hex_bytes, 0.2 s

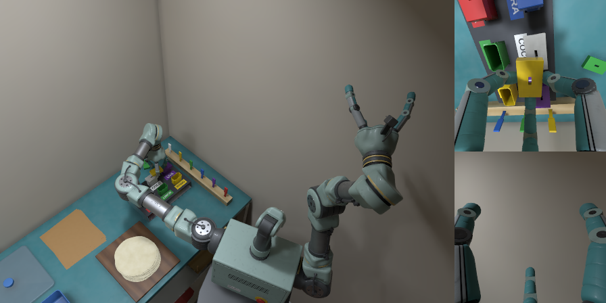R 400 552 637, 16 -18 97, 90 44 -6, 142, tips 0 -82 147, 71 41 147, -71 41 147. L -248 1385 1036, 3 99 -11, -93 7 35, 34, tips 0 26 147, 23 -13 146, -20 -12 146. Base. Camera 1533, 5 76 64, 100 -7 0

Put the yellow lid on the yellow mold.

80080080080080080000080080080080080080080080080072E65F82A81E824724DDE8007F47F880080080080F8027FA800800800
